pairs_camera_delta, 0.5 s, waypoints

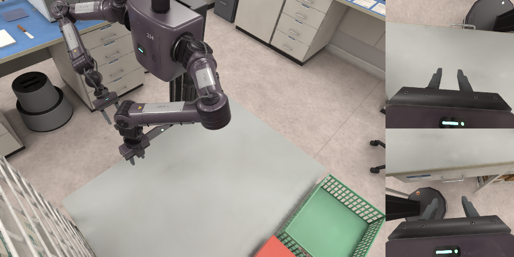R -377 -49 1203, 34 84 42, -72 52 -46, 58. L -231 126 1026, -7 61 79, 73 -51 46, 38. Base. Camera 1816, 7 -61 -79

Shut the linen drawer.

done
